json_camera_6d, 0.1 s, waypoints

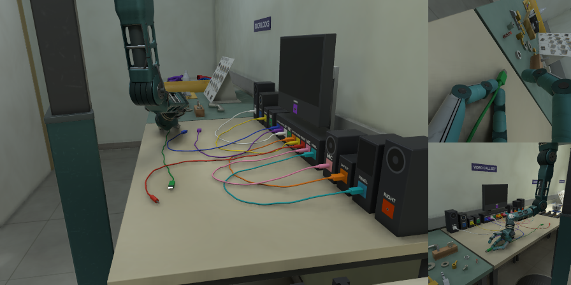R -196 -86 1416, 1 13 99, 85 -52 6, 28, tips 0 -12 153, 40 23 152, -7 4 152. Base. Camera 1210, -3 -95 -30
{"arm": {"position": [-0.196, -0.086, 1.416], "rotation": [-0.521, -0.846, 0.116, 0.854, -0.517, 0.063], "gripper": 0.028, "thumb": [0.000, -0.012, 0.153], "index": [0.040, 0.023, 0.152], "middle": [-0.007, 0.004, 0.152]}, "base": [0.000, 0.000, 0.000]}

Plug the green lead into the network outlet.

{"arm": {"position": [-0.196, -0.086, 1.416], "rotation": [-0.520, -0.845, 0.121, 0.854, -0.516, 0.067], "gripper": 0.028, "thumb": [0.000, -0.011, 0.151], "index": [0.041, 0.023, 0.152], "middle": [-0.008, 0.005, 0.153]}, "base": [0.000, 0.000, 0.000]}
